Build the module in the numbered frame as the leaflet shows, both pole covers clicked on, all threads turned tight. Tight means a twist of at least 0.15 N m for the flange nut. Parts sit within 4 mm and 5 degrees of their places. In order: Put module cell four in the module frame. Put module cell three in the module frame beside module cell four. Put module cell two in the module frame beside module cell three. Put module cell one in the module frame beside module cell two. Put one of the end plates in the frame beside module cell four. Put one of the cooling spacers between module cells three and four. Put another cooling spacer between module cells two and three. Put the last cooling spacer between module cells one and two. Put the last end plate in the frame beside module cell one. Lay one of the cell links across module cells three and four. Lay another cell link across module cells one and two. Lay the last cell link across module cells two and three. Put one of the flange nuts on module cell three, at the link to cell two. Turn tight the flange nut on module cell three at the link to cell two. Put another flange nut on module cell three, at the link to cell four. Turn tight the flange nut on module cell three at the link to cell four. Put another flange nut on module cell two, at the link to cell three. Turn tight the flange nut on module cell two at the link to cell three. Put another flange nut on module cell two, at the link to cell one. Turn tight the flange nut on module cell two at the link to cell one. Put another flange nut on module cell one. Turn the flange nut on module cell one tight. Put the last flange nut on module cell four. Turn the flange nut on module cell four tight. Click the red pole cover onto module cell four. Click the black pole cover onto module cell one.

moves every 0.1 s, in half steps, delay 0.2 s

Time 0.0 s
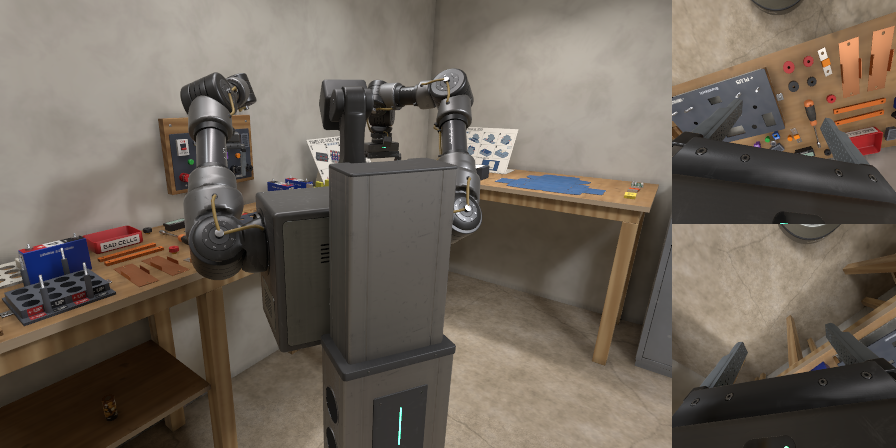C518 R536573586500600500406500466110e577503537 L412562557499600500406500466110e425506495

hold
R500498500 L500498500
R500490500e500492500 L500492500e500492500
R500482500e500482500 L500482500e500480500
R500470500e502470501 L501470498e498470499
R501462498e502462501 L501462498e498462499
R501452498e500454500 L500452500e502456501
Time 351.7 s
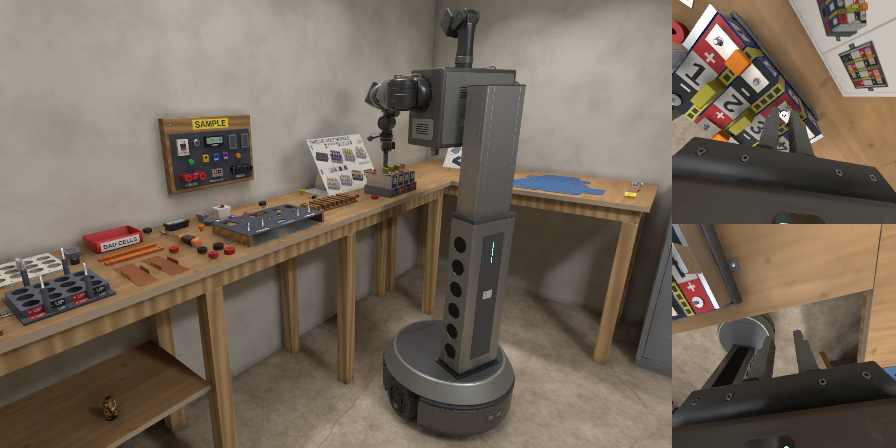C518 R629579780500600500565500576027e684484773 L564591772500600500472500596014e547504716

L500512500500366500500e502510501
L500506500500370500500e499508502
L500500500500394500500e499498502
L500498500500426500486
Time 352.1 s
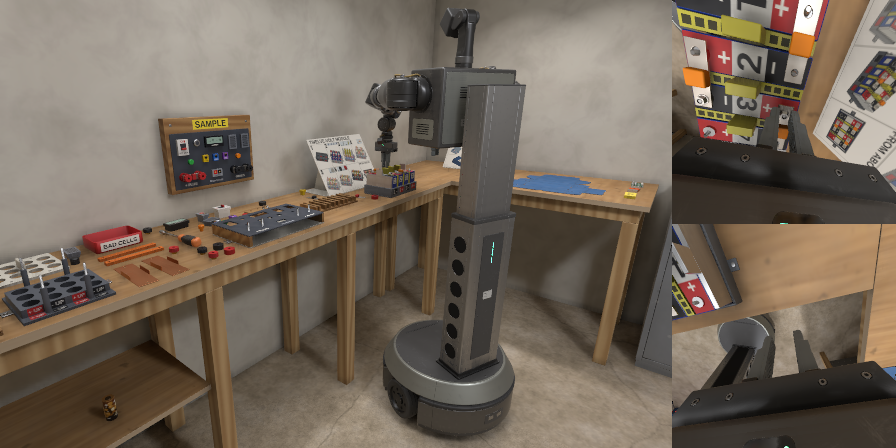C518 R629579780500600500565500576027e684485773 L564593772500600500413500550014e547506716

L500500500500462500500
hold
hold
L501502498500508500500
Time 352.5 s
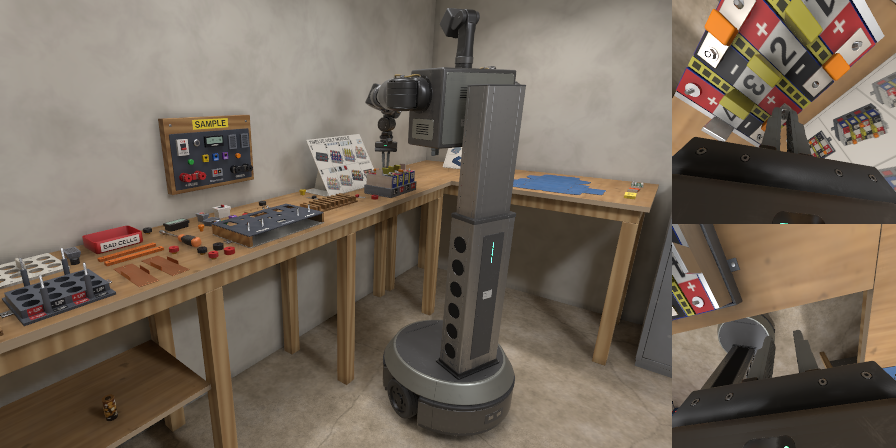C518 R629579780500600500565500576027e684485773 L564593772500600500402500517009e547506716

L501502498500546500500
L501502498500590500500
L501502498500620500500
L499502497500628500500
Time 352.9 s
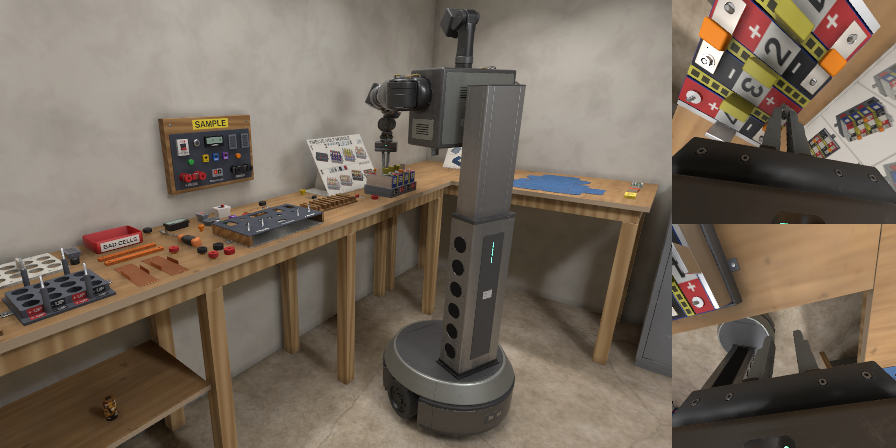C518 R629579780500600500565500576027e684485773 L564593772500600501414500552009e547505716

L499502497500628500500
L499502497500628500500e502486501
L498502499500628500500e503498499
L498502499500628500500e503502497
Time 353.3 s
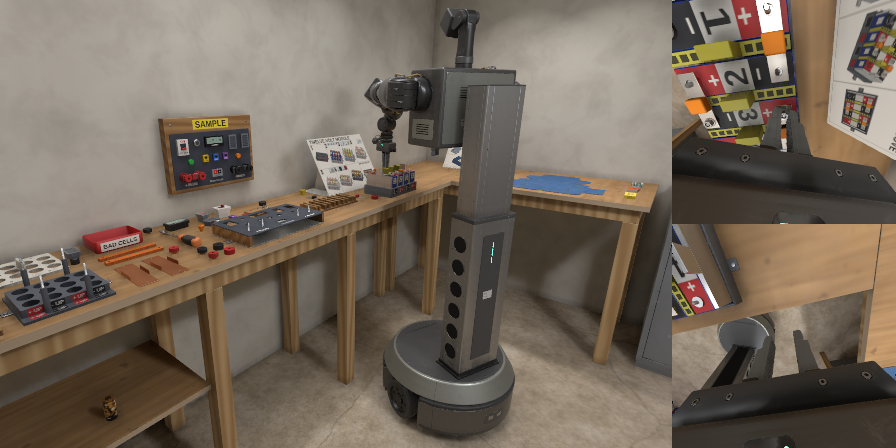C518 R629579780500600500565500576027e684484773 L564593772500600501471500596009e547500716

L498502499500628500500e501502503
L498502499500628500500e501498503
L498502499502628501500e499498502
L498502499502628501500e498498499
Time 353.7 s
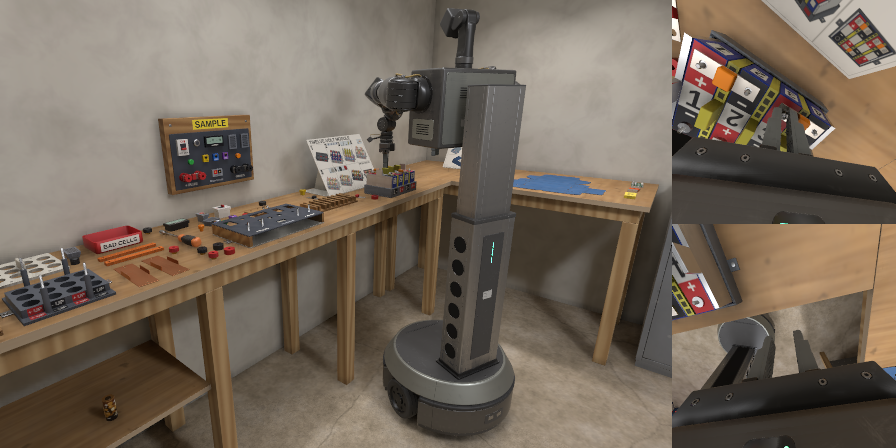C518 R629579780500600500565500576027e684485773 L564593772501600500561500579009e547500716

L498502499500628500500e501500503
L498502499500628500500e499504502
L500502500500626500500e501502503
L500502500500626500500e501502503
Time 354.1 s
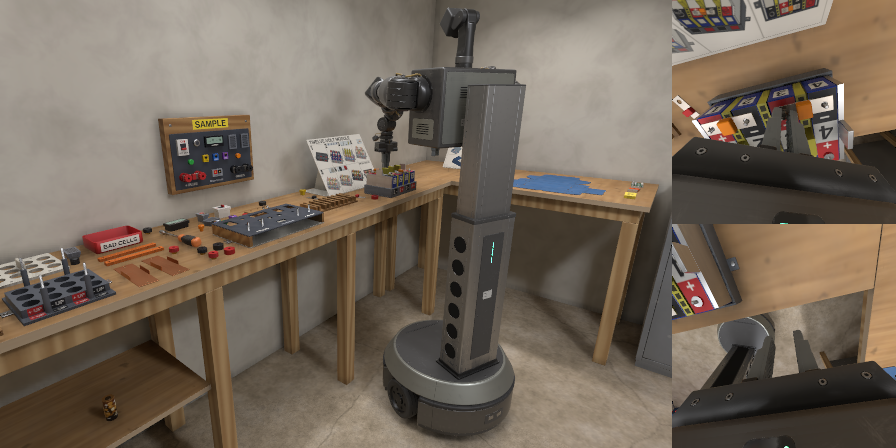C518 R629579780500600500565500576027e684485773 L564593772500600500600500507009e547500716

L500502500500626500500e501502503
L500502500500628500500e499502502
L500502500500626500500e499502504
L500502500501620498500e498500499
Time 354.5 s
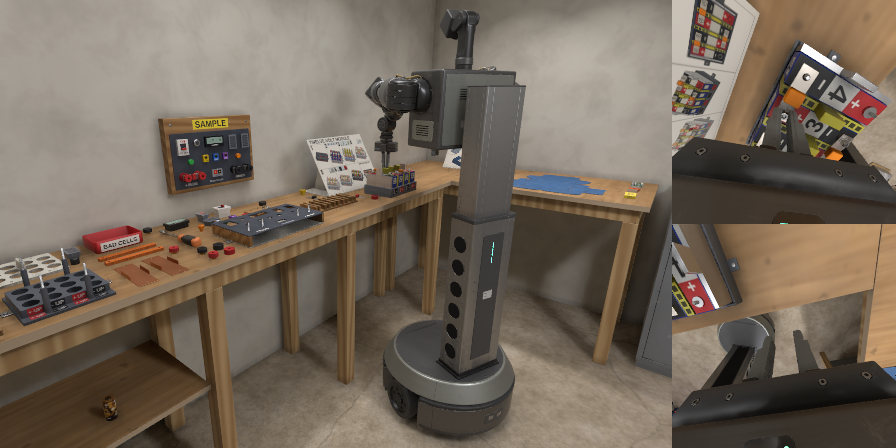C518 R629579780500600500565500576027e684485773 L564593772500600500579500439009e548500716

L500502500501580498500
hold
L500502500500508500500
hold
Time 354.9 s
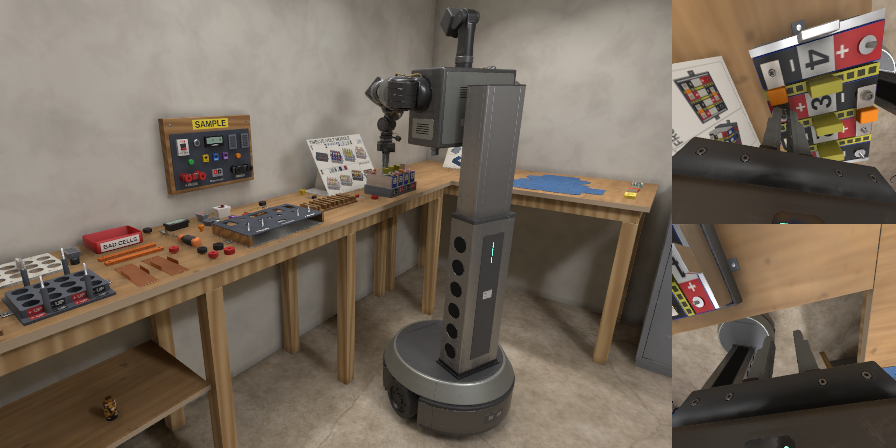C518 R629579780500600500565500576027e684485773 L564593772500600500534500406009e547500716

hold
L500502500500498500510
L500502500500498500505
hold
hold
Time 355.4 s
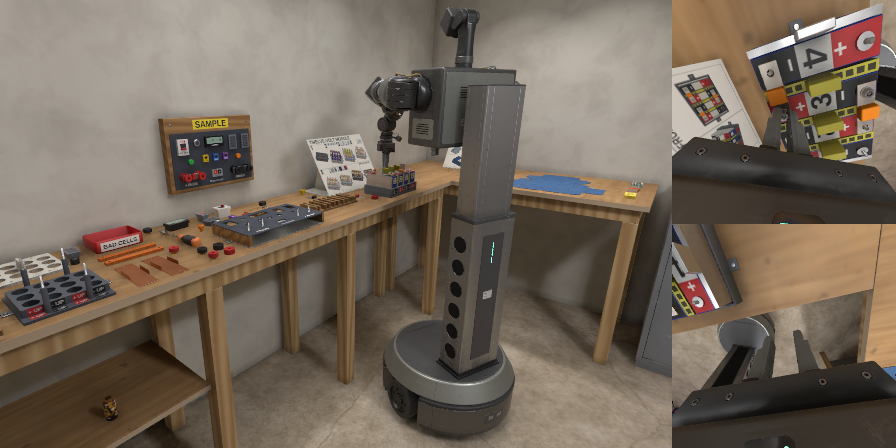C518 R629579780500600500565500576027e684485773 L564593772500600500534500406012e548500716

L500496500500472500500
L500492500500426500500
L500490500500386500500
L498490499500368500500
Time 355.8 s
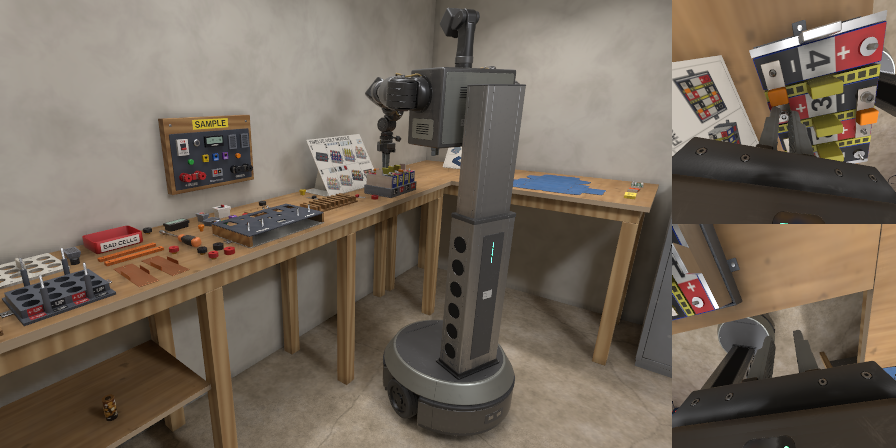C518 R629579780500600500565500576027e684485773 L564593772500600500551500414014e547501716

L499492497500364500500
L499496497500364500500e496510500
L501498498500366500500e499502502
L500498500500366500500e501498503
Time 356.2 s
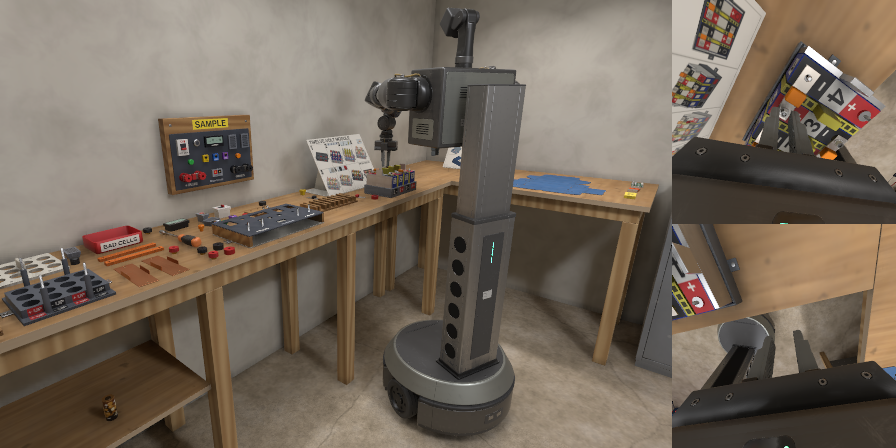C518 R629579780500600500565500576027e684484773 L564591772500600500599500485014e546505716

L503500499498366499500e504500501
L500500500498366499500e503502503
L500500500500364500500e499500502
L498498499499364502500e502496501
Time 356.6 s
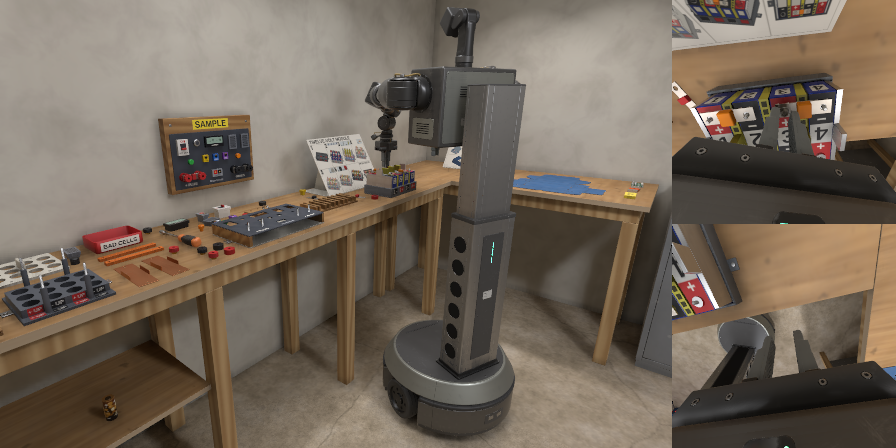C518 R629579780500600500565500576027e684485773 L564591772501600500574500567014e547504716

L498500499500364500500e499498502
L501500498500364500500e499504502
L500502500500366500500e500508500
L501514498498366499500e506516502
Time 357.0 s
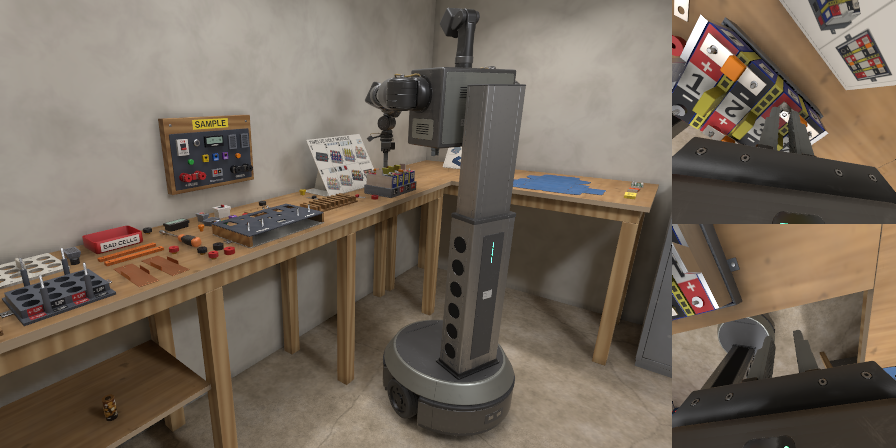C518 R629579780500600500565500576027e684484773 L564591772500600501483499598014e546504716

L500514500498366499500e507512499
L500510500500364500500e502506501
L500502500500380500500e498498499
L500500500500410500500
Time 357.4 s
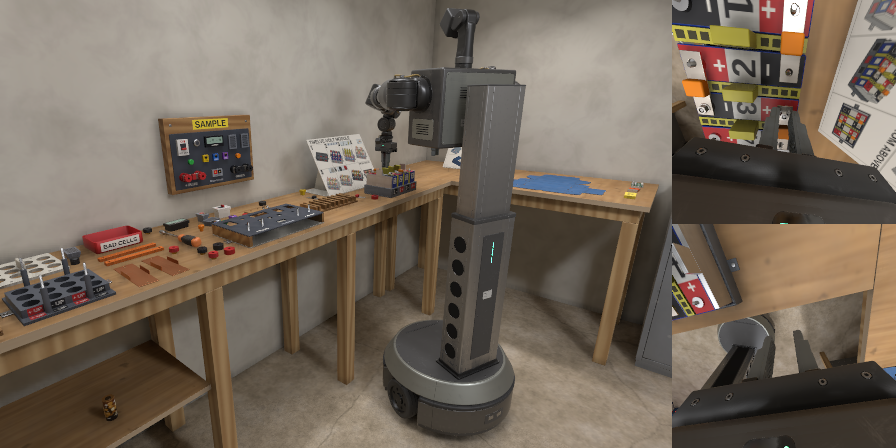C518 R629579780500600500565500576027e684485773 L564593772500600500413500549014e547506716

L500498500500446500486
L501500498500474500500
hold
hold
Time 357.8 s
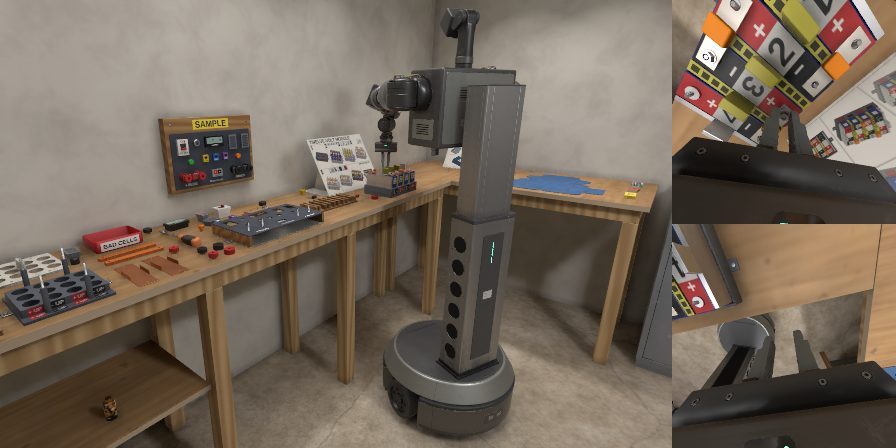C518 R629579780500600500565500576027e684485773 L564593772500600500402500518009e547507716

L500500500500526500500
L500500500500570500500
L500500500500608500500e501474503
L500500500500624500500
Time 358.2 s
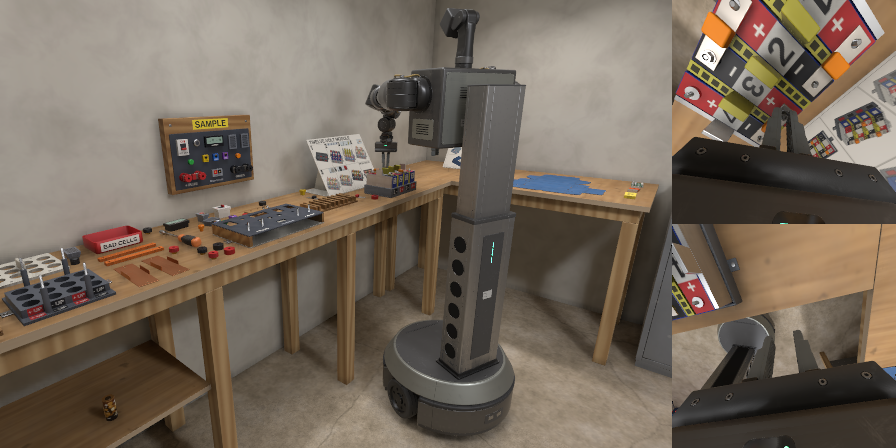C518 R629579780500600500565500576027e684485773 L564593772500600500410500544009e547506716

L500500500500626500500
L500500500500626500500
L500500500502626501500e499488497
L500500500502626501500e498498499
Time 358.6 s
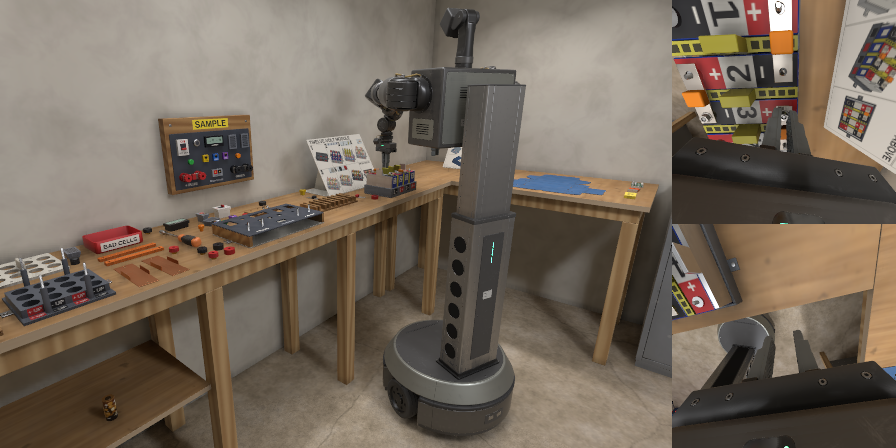C518 R629579780500600500565500576027e684485773 L564593772500600500462500593009e548501716

L498500499500626500500e497504503
L499500497500626500500e498500499
L501500498500626500500e499502502
L501500498500626500500e499502502
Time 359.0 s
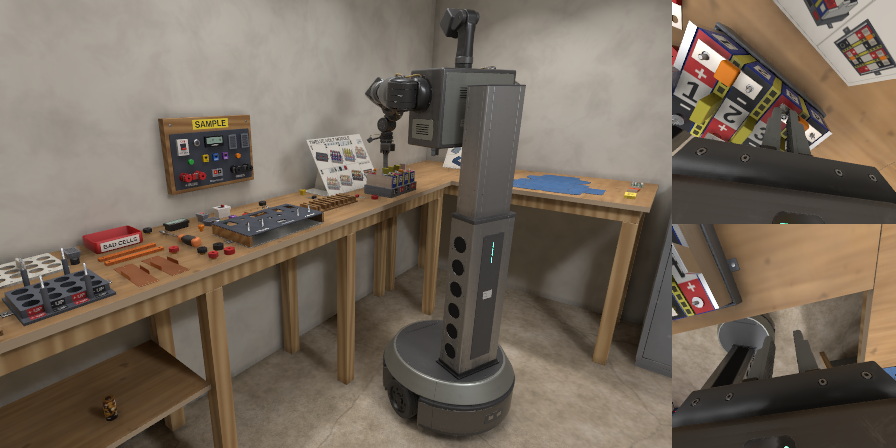C518 R629579780500600500565500576027e684485773 L564593772500600500544500590009e547501716

L501500498500628500500e499504502
L501500498501628498500e493502501
L499500497501626498500e498500499
L499500497500626500500e498502499
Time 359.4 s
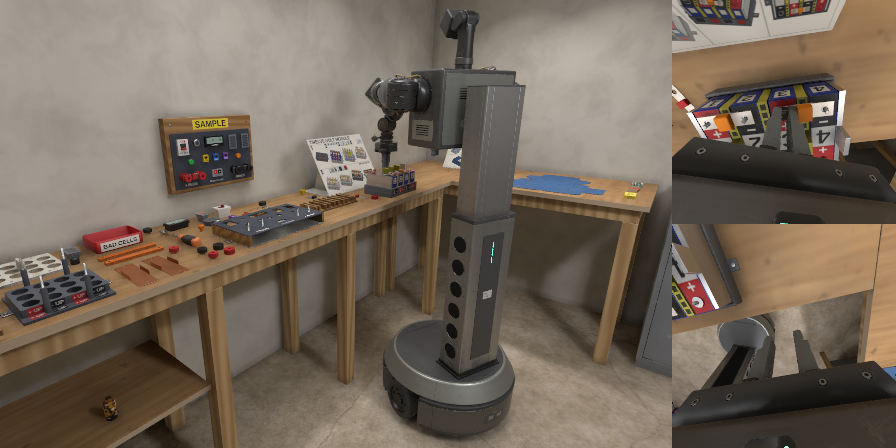C518 R629579780500600500565500576027e684485773 L564593772500600500596500528009e547501716

L499500497500626500500
L499500497500628500500e498500499
L499500497500628500500e498498499
L498500499500626500500e499504502
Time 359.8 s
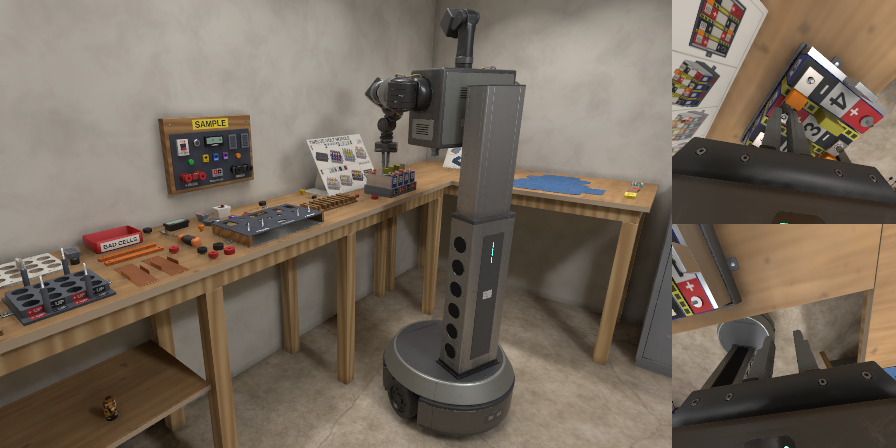C518 R629579780500600500565500576027e684485773 L564593772500600500579500439009e547500716

L498500499500602500500
L498500499500558500500
hold
hold
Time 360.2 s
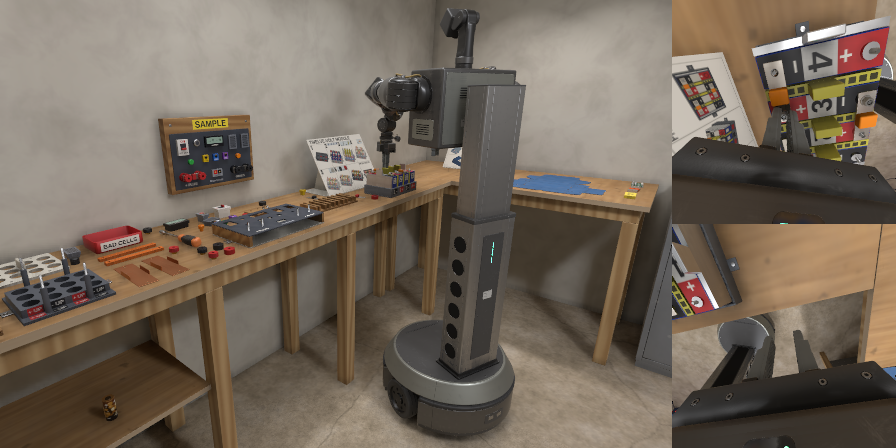C518 R629579780500600500565500576027e684485773 L564593772500600500534500406009e547500716

hold
L498500499500500500510
L498500499500500500505
hold
hold
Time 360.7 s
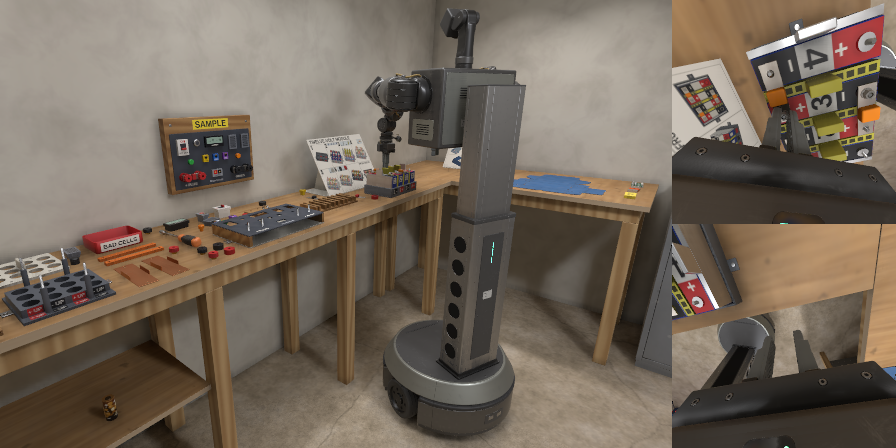C518 R629579780500600500565500576027e684485773 L564593772500600500534500406016e547500716

L503500499500474500500
L503500499500428500500
L500500500500388500500
L500500500500372500500
